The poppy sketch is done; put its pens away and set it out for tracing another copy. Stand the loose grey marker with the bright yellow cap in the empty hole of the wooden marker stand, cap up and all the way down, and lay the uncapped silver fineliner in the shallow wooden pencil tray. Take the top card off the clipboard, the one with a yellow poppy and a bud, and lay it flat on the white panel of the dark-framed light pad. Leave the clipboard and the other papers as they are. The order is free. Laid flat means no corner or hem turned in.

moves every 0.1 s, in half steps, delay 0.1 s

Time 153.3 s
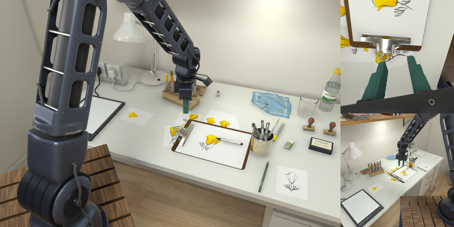C537 R514675485499600500488500401033e458524419

R630548493500528498500
R628548494500528500500
R618544494502526500500
R603540495502524500500
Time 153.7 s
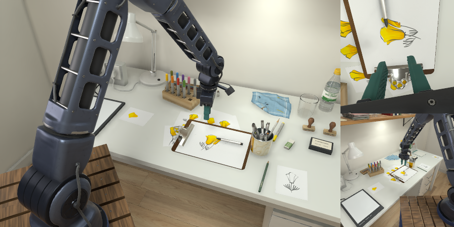C537 R536683484500600500472500404033e470532427

R573528498
R541516499500510498500
hold
hold
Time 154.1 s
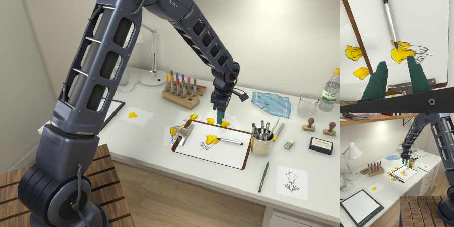C537 R547687484500600500463500407033e479538431

R502500500500500500500
hold
hold
R513524495500500500489
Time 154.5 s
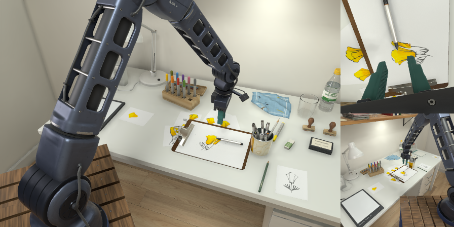C537 R548687484500600500463500407033e479538431

R529552491
R544582486
R550596485
R542594484
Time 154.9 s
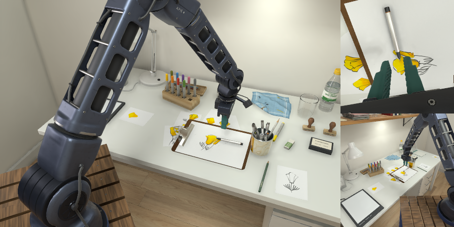C537 R552696482500600500463500407022e483542433

R528584489
R515570495
R506560499
R502540500
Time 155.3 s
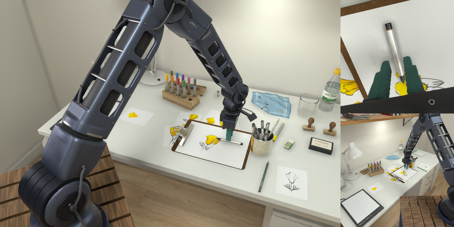C537 R557710480500600500463500407022e493551437

R500520500
hold
hold
hold
